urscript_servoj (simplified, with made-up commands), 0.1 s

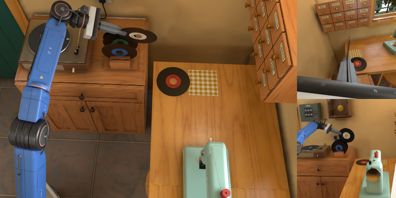R joints -36 34 45 -65 84 -86, 1132 253 1064, 67 -62 -41, -74 -62 -27, 1. Camera 631 -438 2131, 30 32 -90, 73 -68 1
servoj([-0.6348, 0.5947, 0.7915, -1.1289, 1.4712, -1.5077])
rq_move(253)

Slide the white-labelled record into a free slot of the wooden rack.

servoj([-0.6726, 0.6411, 0.6863, -1.0676, 1.5451, -1.6998])
rq_move(254)
